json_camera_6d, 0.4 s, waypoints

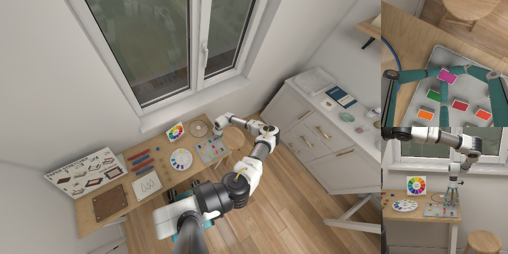R 222 101 1322, 0 47 88, 40 81 -43, 19, tips 0 -14 198, 15 8 199, -15 8 199. Base. Camera 1994, 0 -46 -89
{"arm": {"position": [0.222, 0.101, 1.322], "rotation": [0.917, -0.352, 0.185, 0.398, 0.811, -0.430], "gripper": 0.019, "thumb": [0.000, -0.014, 0.198], "index": [0.015, 0.008, 0.199], "middle": [-0.015, 0.008, 0.199]}, "base": [0.000, 0.000, 0.000]}

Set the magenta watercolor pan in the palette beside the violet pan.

{"arm": {"position": [0.166, 0.133, 1.274], "rotation": [0.917, -0.352, 0.186, 0.398, 0.811, -0.429], "gripper": 0.004, "thumb": [0.000, -0.005, 0.195], "index": [-0.003, 0.000, 0.193], "middle": [0.001, -0.001, 0.192]}, "base": [0.000, 0.000, 0.000]}
